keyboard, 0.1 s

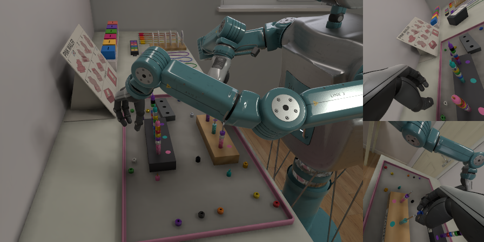R 118 391 731, 0 100 -1, -50 -1 -87, 9, tips 15 36 124, 24 59 125, 6 61 125. L -127 400 612, 1 100 0, 76 0 -64, 27, tips 15 -26 124, 24 -68 125, 6 -68 125. Base. Camera 547, 1 54 84, 100 -3 0

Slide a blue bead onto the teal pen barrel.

R> x9 L> f20
